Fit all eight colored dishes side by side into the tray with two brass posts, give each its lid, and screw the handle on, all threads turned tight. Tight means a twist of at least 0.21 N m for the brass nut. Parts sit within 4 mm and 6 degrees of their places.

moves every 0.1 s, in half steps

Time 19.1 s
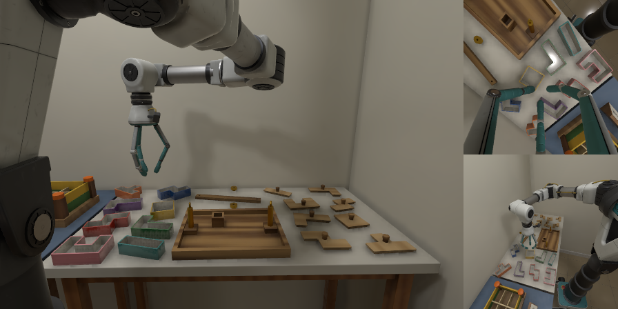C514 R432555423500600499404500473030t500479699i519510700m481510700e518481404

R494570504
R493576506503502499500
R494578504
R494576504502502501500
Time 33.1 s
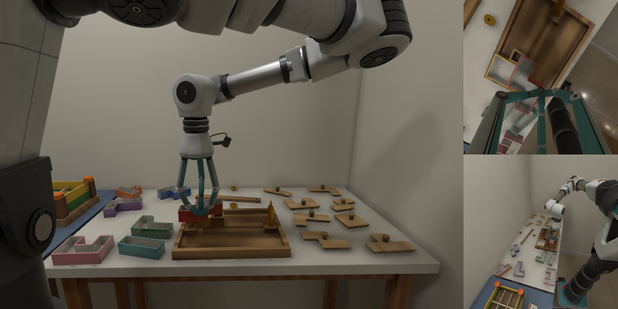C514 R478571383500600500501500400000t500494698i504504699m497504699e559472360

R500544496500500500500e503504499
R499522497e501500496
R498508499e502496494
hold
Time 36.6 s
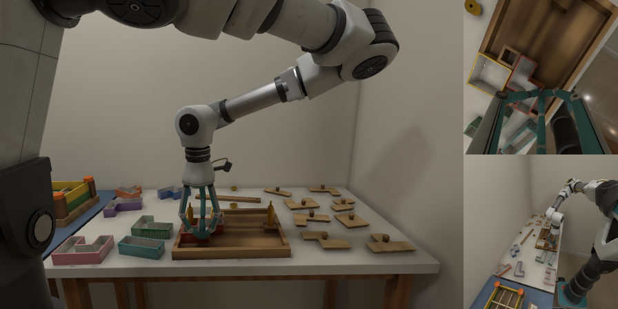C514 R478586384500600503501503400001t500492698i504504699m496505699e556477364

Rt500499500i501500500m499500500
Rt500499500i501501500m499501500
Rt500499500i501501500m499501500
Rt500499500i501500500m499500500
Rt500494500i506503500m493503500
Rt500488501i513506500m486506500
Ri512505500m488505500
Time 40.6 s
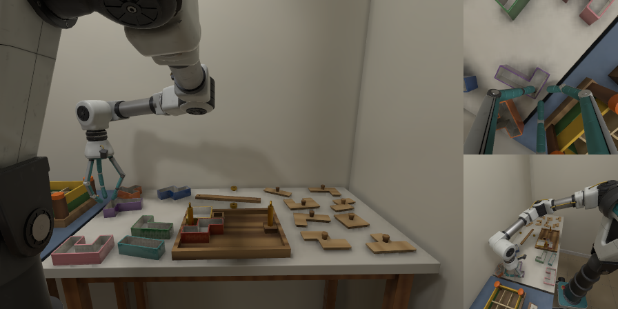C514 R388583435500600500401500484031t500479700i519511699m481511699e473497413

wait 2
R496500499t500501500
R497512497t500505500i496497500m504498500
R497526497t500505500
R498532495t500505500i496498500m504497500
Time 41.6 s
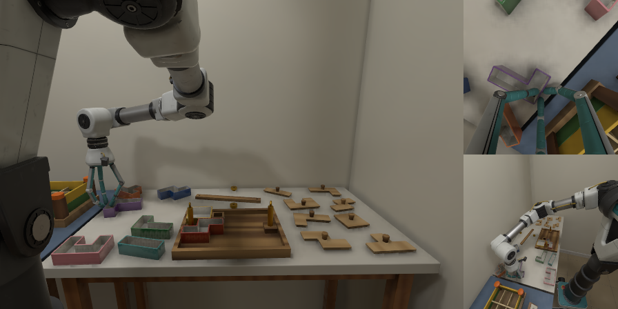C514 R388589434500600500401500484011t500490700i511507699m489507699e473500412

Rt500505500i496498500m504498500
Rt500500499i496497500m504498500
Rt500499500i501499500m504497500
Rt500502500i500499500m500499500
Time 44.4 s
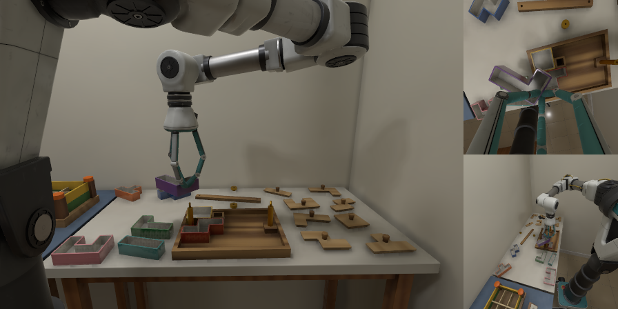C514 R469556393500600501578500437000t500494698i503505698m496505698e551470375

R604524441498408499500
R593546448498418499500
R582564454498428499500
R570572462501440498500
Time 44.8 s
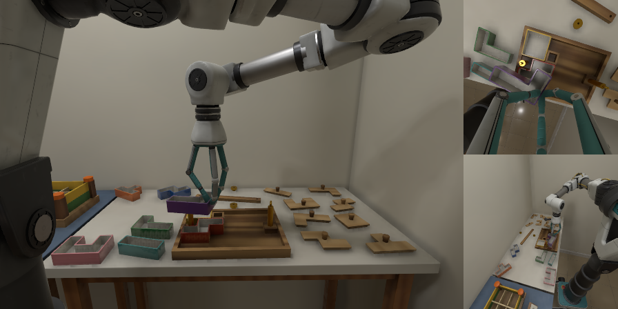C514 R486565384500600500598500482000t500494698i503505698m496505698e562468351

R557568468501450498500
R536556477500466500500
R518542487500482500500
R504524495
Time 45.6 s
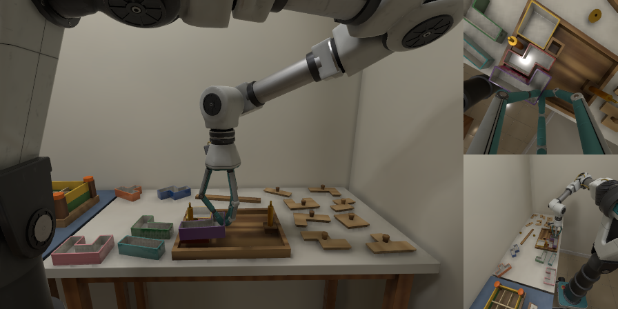C514 R493576381501600500600499502000t500494698i503505698m496505698e564468344

R494502498499500504500
R494506500500500506500
R494508500500500506500
R494508498
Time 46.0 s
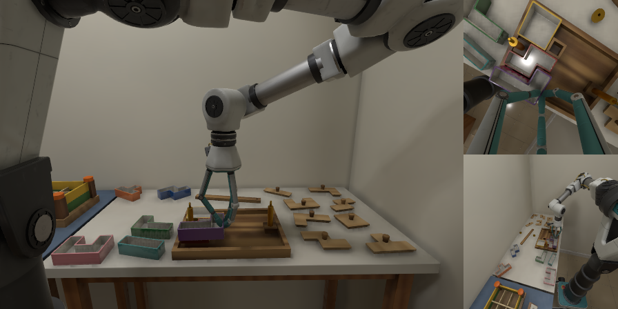C514 R492577381498600500600502502000t500494698i503505698m496505698e564467344

R494510498499498504500
R496510499
R498510499
R498510499
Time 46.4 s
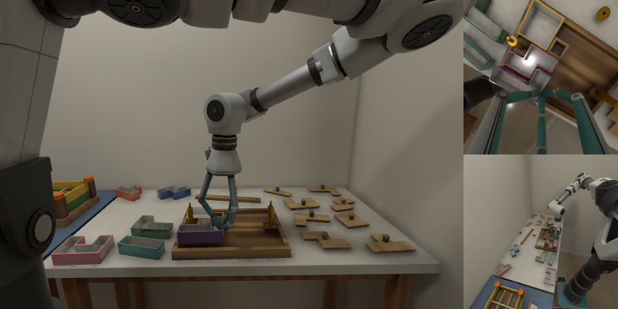C514 R492580381496600499600504502000t500494698i503505698m496505698e564468345

R498510499
R498510499
R498510499
R499512497
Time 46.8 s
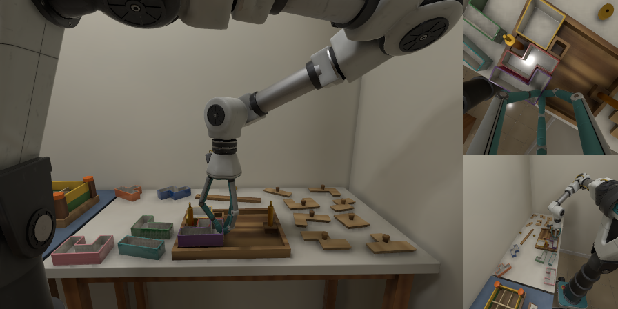C514 R492582381496600499600504502000t500494698i503505698m496505698e564469346

R499512497
R497510497
R495510496
R495510496
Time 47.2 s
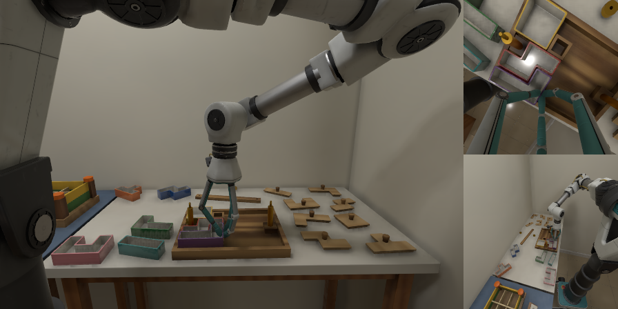C514 R491585381496600499600504502000t500494698i503505698m496505698e563470347

R497512497
R497510497
R497506497
hold
R499496497
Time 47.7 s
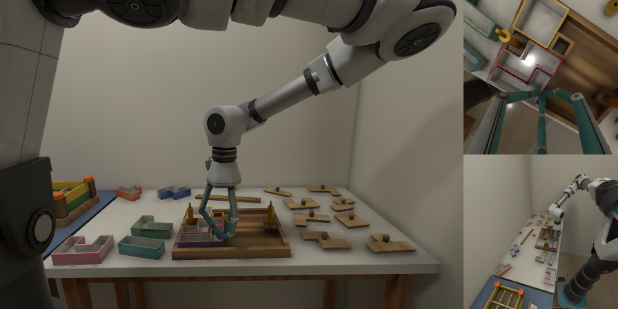C514 R491587381496600499600504502000t500494698i503505698m496505698e563470348

R498496499
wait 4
R497498497t500519492i478485488m523485488
Rt500505498i494496498m506496498
Rt500499500i501500500m499500500
Rt500499500i501501500m499501500
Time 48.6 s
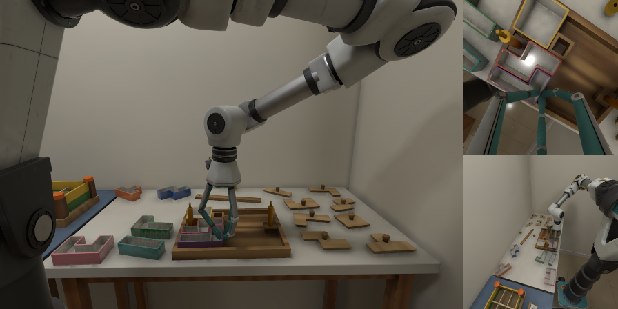C514 R491587381496600499600504502003t500492699i505506698m495506699e563470348

Rt500499500i501501500m499501500
Rt500498500i502501500m499501500
Rt500493500i506502500m494502500
Rt500488500i511504500m489504500
Ri510503501
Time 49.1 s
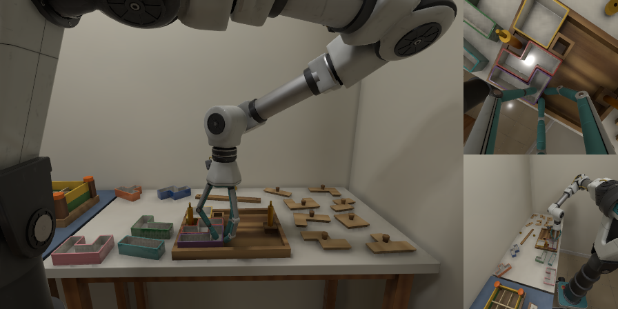C514 R491587381496600499600504502023t500481699i514510699m486510699e563470348

Rt500495501i506502501m494502501
R498492499
R498476499i501500500
R490458498501494498500i501500500
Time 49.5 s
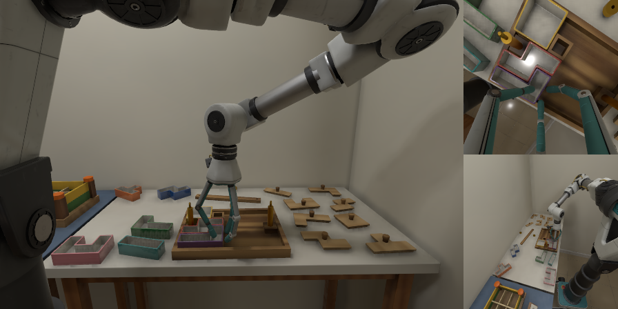C514 R491585381496600499600504502029t500479700i518511699m482511700e563470347

R462442498501474498500
R430440499503452499500
R399446502503428499500
R381460504503414499500
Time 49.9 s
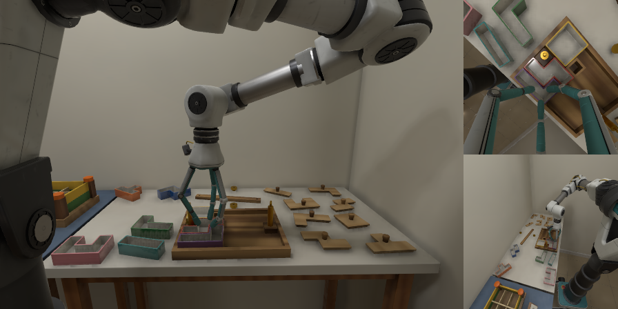C514 R479575382497600499594503534030t500479700i518511699m482511700e561471355

R373478503503406497500e428542639
R368494503503404497500e412542646
R369510501503404497500e392542643
R373520501501408498500e386540626
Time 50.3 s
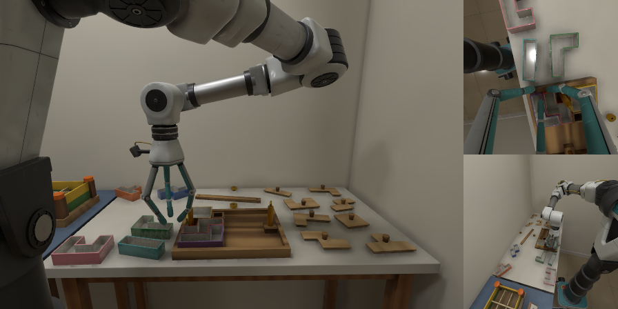C514 R459574383499600500564500577030t500479700i518511699m482511700e544480382

R385532499501416498500
R406536500501432498500
R442538499500458500500
R475532497
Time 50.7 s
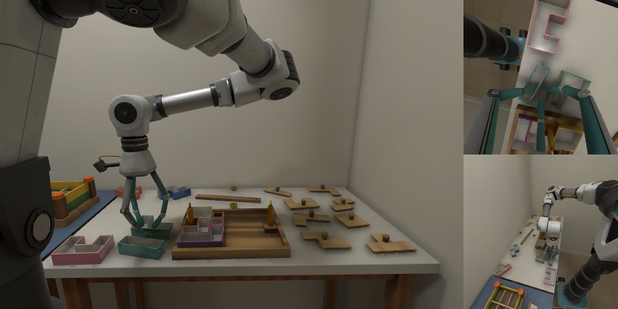C514 R441581383501600500523500597030t500479700i518511699m482511700e525487399

R495520496
R499506497502500501500
R499500497
hold
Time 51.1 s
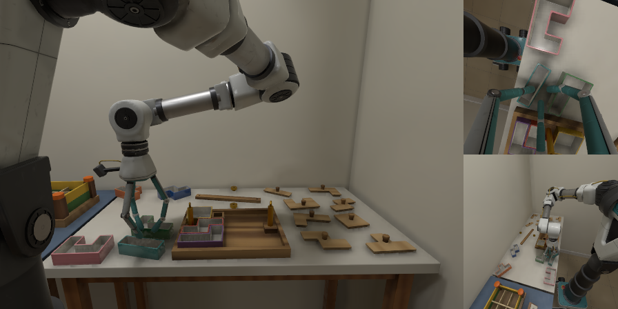C514 R441583383500600500523500597030t500479700i518511699m482511700e524488399

R499498497
R499502497t500504500i497498500m504498500
R497516497t500506500i496498500m505497500
R497528497t500506500i496498500m505497500
R497530497t500506500i496498500m505497500
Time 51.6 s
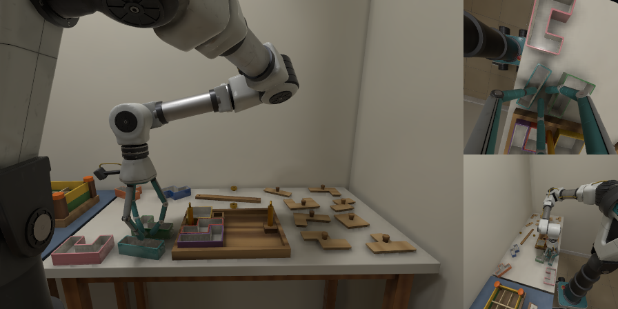C514 R440585383500600500523500597019t500485700i515509699m487508700e524490398

R497522497t500506500i496498500m505497500
R497512497t500506500i496498500m505497500
Rt500506500i496498500m505497500
Rt500500499i496497500m505497500
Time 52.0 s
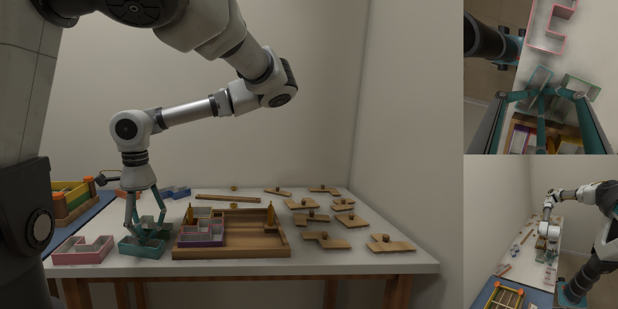C514 R440589383500600500523500597007t500491700i510506699m492505700e523491398

Rt500499499i496497500m501499499
Ri496497500
Ri495497500
Ri498498499m501498500
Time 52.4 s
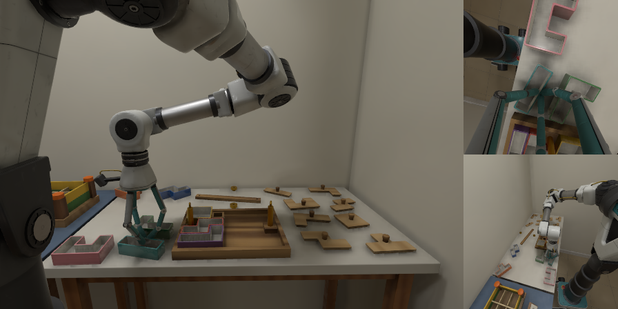C514 R440589383500600500523500597004t500489699i505504700m493504699e523491398

Rt500513495i484490492m516490493
Rt500525490i471483483m530482484
Rt500530485i464479477m536479477
Rt500529486m535479478
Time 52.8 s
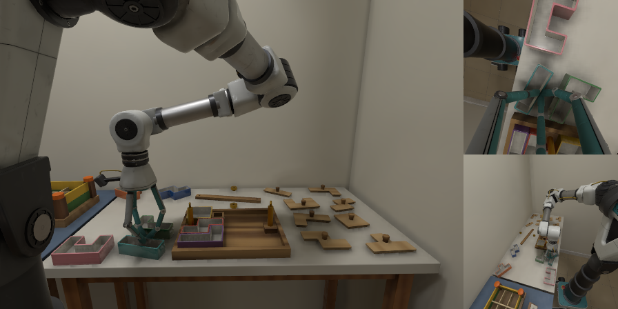C514 R440589383500600500523500597000t500493698i503503699m496503698e523491398

R499492497m535479478
R501474498
R509450499500506500500
R525426501500518500500
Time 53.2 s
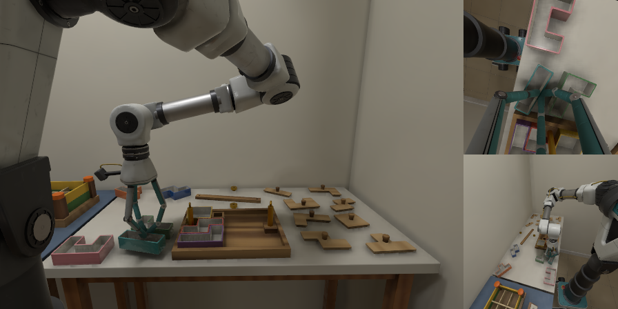C514 R441583383500600500525500597000t500493698i503503699m497503698e525489398

R546412503499530502500
R569410505500542500500
R584414504500552500500
R595420504500560500500
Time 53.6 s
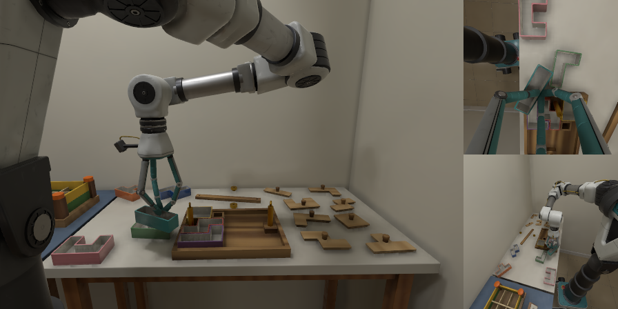C514 R454568384500600500550500587000t500493698i503503699m497503698e539480389

R602426507500566500500
R609430507500570500500
R613444507499572497500
R619476509499576497500
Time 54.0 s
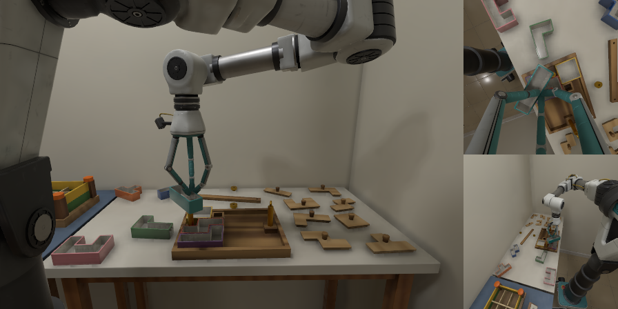C514 R475557386500600500582500557000t500493698i503503699m497503698e557470365

R619512509499576497500
R610546508500570500500
R598566507501562498500
R581574505501552498500
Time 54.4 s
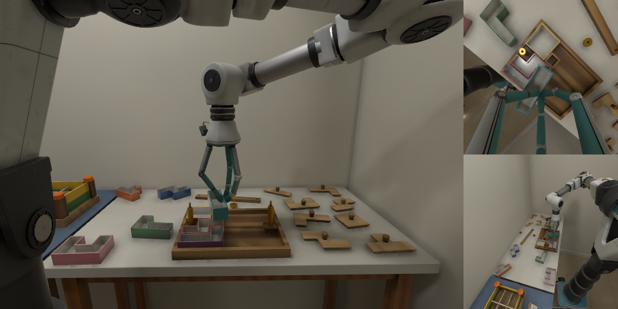C514 R492564388500600500598500521000t500493698i503503699m497503698e565466343

R564570505501542498500
R540558502501526498500
R518540498
R503520499
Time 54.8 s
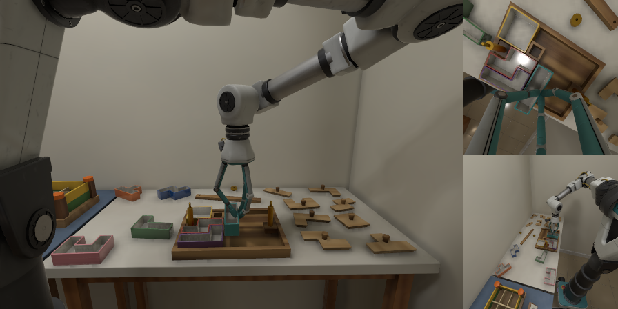C514 R502576388501600500600499502000t500493698i503503699m497503698e565465340

R499506497
R497498497502500501500
R497498497
hold
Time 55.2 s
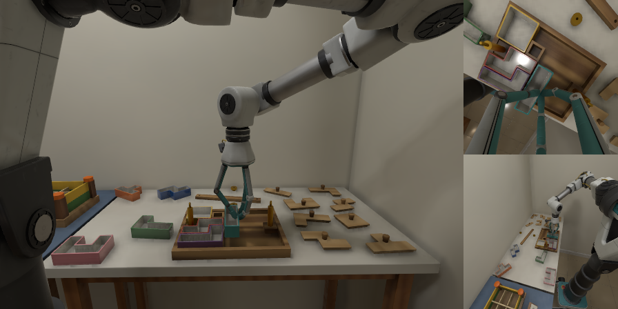C514 R502576388500600500600500502000t500493698i503503699m497503698e565465340

hold
hold
R496500499
R494502498499502497500
R494506498
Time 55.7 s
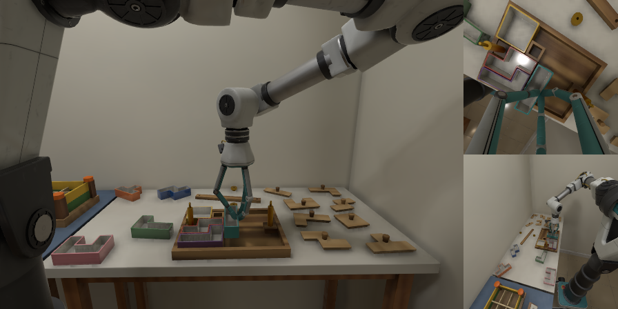C514 R501577388501600500600499501000t500493698i503503699m497503698e565466341

R496508499
R496510499500500500500
R497510497
R497510497
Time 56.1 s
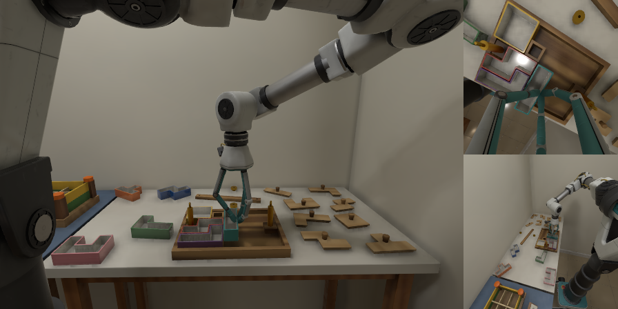C514 R501579389501600500600499501000t500493698i503503699m497503698e565467342

R498512499
R498512499
R498510499
R498510499
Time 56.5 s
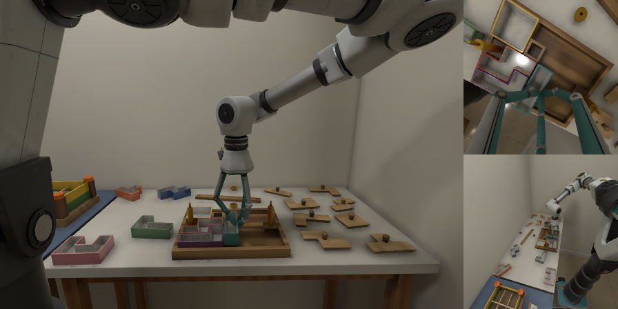C514 R501581389501600500600499501000t500493698i503503699m497503698e564467344

R496510499
R496510499
R497510497
R498510495
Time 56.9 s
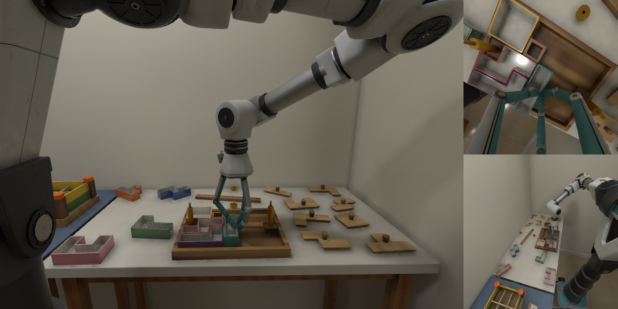C514 R501584389501600500600499501000t500493698i503503699m497503698e564468345

R498510495
R498510495
R497512497
R497510497
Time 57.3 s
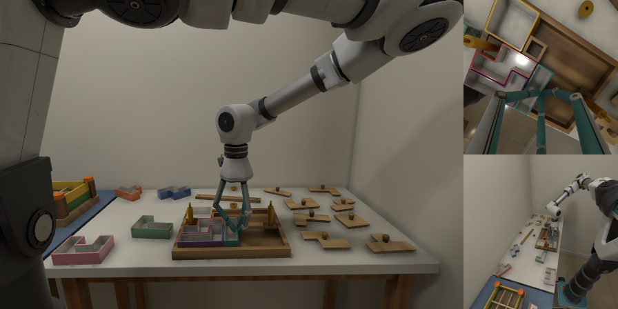C514 R501586388501600500600499501000t500493698i503503699m497503698e564469346

hold
R499496497
hold
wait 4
R497498497t500522490i471482483m529482483
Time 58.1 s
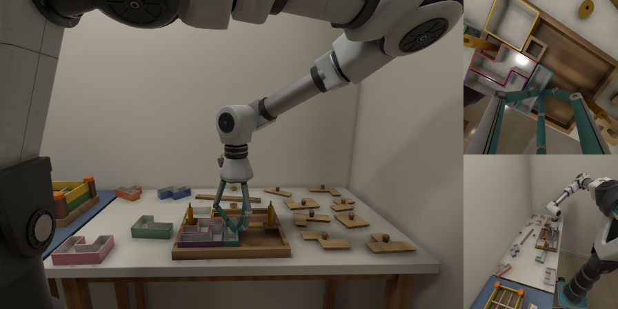C514 R501587388501600500600499501000t500493698i503503699m497503698e564469346

Rt500509497i488493495m511493495
Rt500499500i501500500m499500500
Rt500499500i501501500m499501500
Rt500499500i501500500m499500500
Rt500499500i501500500m499500500
Rt500495500i505502500m495502500
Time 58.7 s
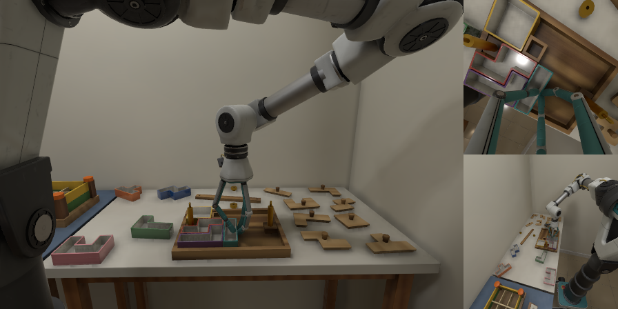C514 R501587388501600500600499501004t500490698i506505699m494505699e564469346

Rt500487500i512506500m489506500
Rt500489501m489505500
Rt500495501
R498496499t500501501
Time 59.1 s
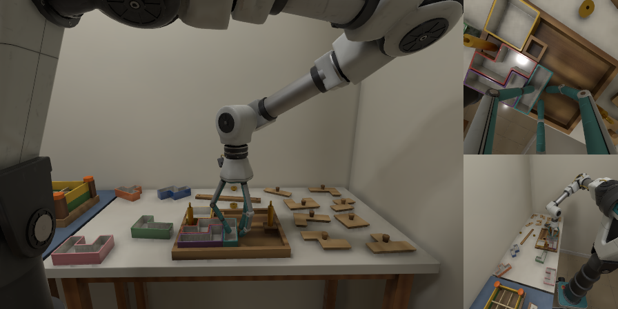C514 R501587388501600500600499501029t500478699i517511699m482510699e564469346

R498480499t500501500i501500500
R496460500500502500500
R478440513500522500500
R458430531500548500500
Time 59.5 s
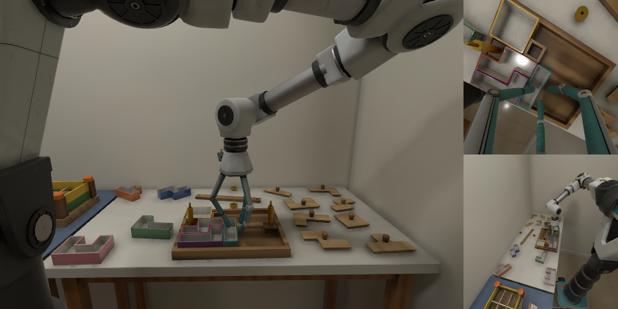C514 R500581389501600500600499497029t500479699i518511699m482510699e564468345

R433432552502576501500
R420438564502596501500
R412446569500606500500
R408450572500610500500
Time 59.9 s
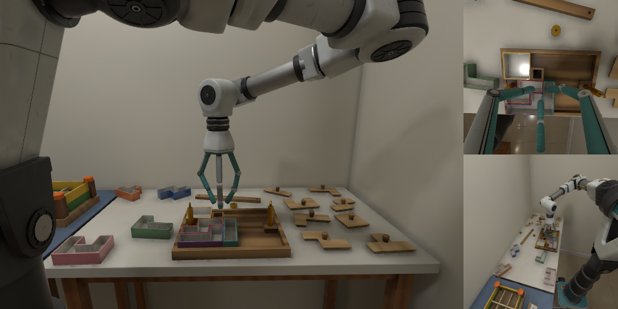C514 R489571398501600500589500454029t500479699i518511699m482510699e560471357

R408454574500610500500e451516601
R408458574502612501500
R410462573503612499500
R409464570503612499500
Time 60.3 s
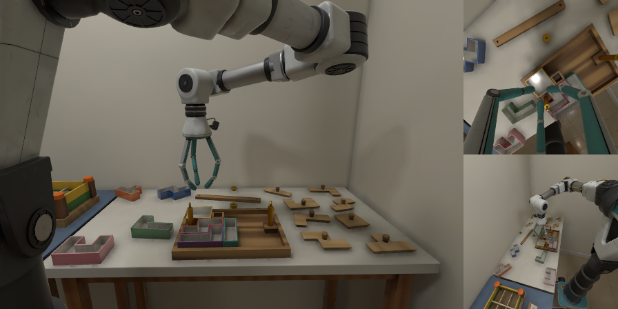C514 R473563412500600500539500408029t500479699i518511699m482510699e549475377

R409468570502610501500
R408470572502610501500
R408474572502612501500
R408480572500612500500e419508572
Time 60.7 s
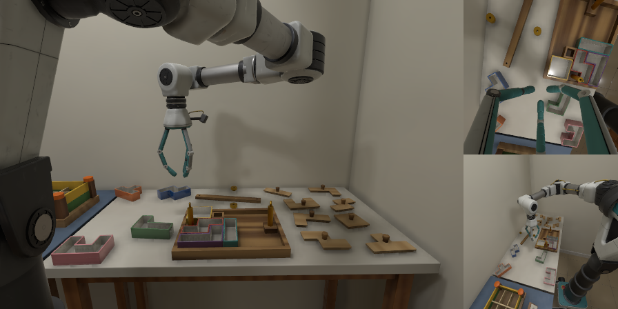C514 R455557427501600500463500407029t500479699i518511699m482510699e535478392

R414492570502606501500
R423504563502594501500
R446516540502566501500
R474524518502534501500
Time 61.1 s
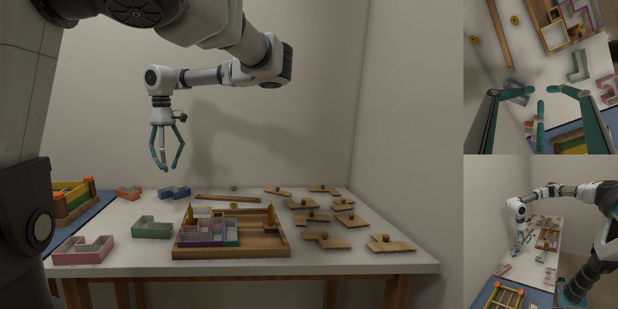C514 R441558439500600499417500444029t500479699i518511699m482510699e521480403

R492522503502512501500
hold
hold
hold
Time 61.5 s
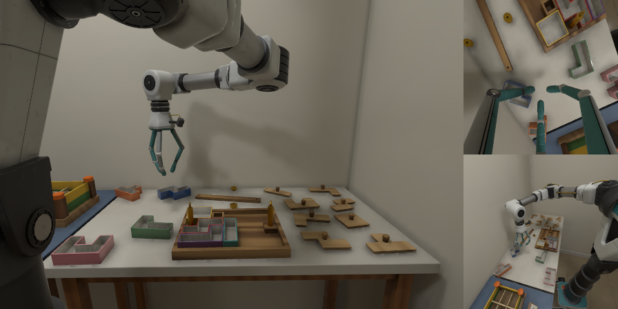C514 R440561440500600500415500448029t500479699i518511699m482510699e521482403

B500500501
B502498510
B506493526
R498498499 B510489541
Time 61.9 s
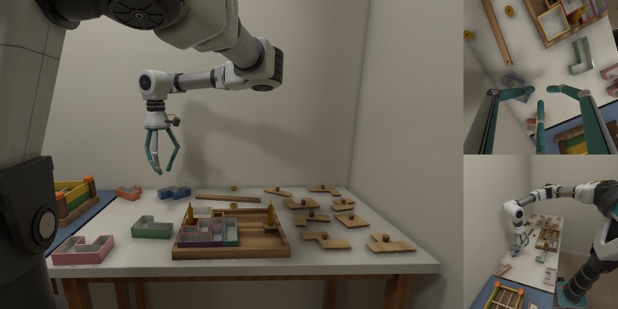C514 R435560442500600500417500444029t500479699i518511699m482510699e518482408

B512487547
B511489542
B506494526
hold
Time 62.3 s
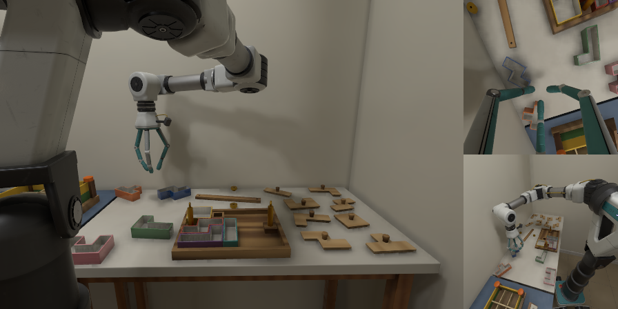C514 R425561448500600500424500436029t500479699i518511699m482510699e510482423

hold
hold
hold
hold
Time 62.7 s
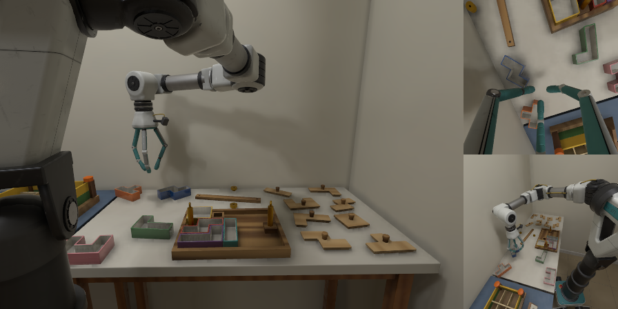C514 R424560447500600500424500435029t500479699i518511699m482510699e509482423

hold
hold
hold
hold
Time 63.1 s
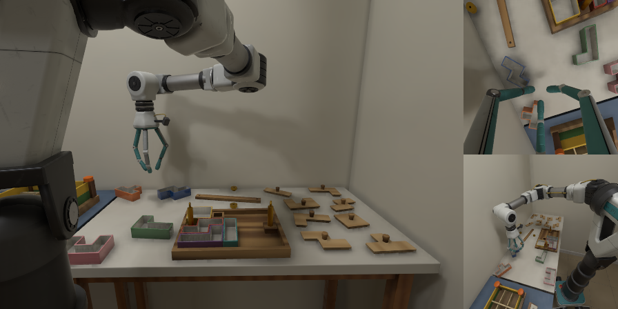C514 R425561447500600500423500436029t500479699i518511699m482510699e510482423

hold
R499514511
R500534525
R501558539503500499500
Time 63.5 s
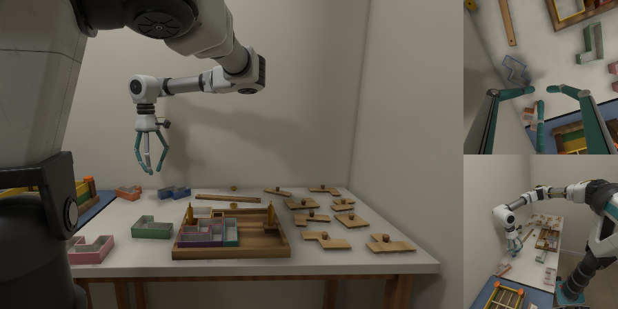C514 R425564450500600500424500436029t500479699i518511699m482510699e509483423

R501572547
R501576547
R500572541504500500500
R499560527
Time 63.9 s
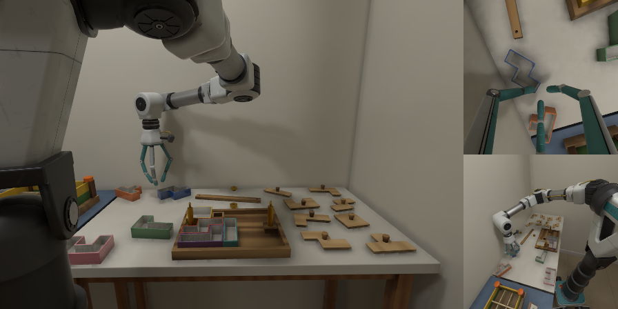C514 R425578459500600501423501436029t500479699i518511699m482510699e506488423

R499544511
R499524502
hold
R499500497500500500500
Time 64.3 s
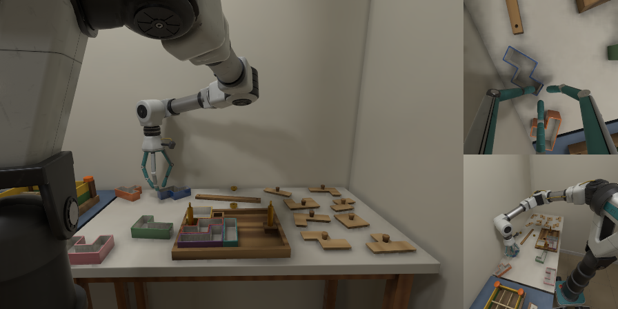C514 R425583460500600502423502436029t500479699i518511699m482510699e504491423

hold
hold
R499496497
hold
hold
R501496498
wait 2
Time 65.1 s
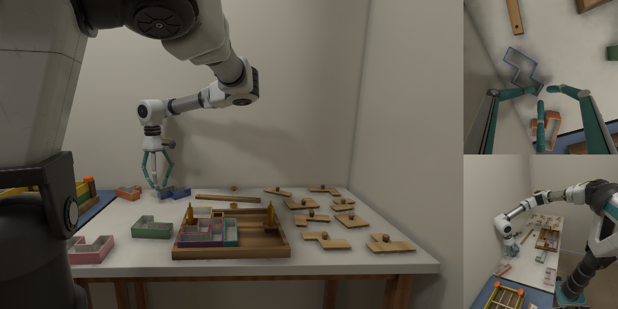C514 R425583460500600502424501436029t500479699i518511699m482510699e505491423

hold
R498512496t500502500i498499500m501499500
R498526496t500504500i496498500m503498500
R498532496i496498500
R498526496t500504500i496498500m503498500
